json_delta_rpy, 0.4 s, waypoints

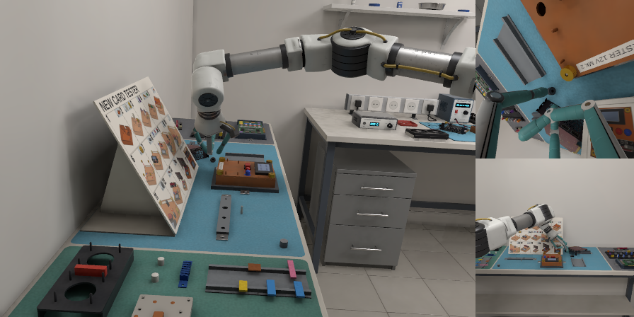R 756 -476 41, 9 -64 -76, 80 50 -32, 41, tips 0 -20 200, -36 -21 140, -17 10 200. Base. Camera 486 633 398, 16 -94 -31, -98 -19 6

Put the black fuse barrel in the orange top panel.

{"arm": {"position": {"x": 5.3, "y": -28.1, "z": -34.4}, "rotation": {"roll": 0.0, "pitch": 0.0, "yaw": 0.1}, "thumb": {"thumb_x": 0.0, "thumb_y": -0.7, "thumb_z": 0.0}, "index": {"index_x": 0.2, "index_y": 0.0, "index_z": 0.6}, "middle": {"middle_x": -0.2, "middle_y": 0.0, "middle_z": 0.1}}, "base": {"forward": 0.0, "left": -0.1, "turn_left": 0.0}}
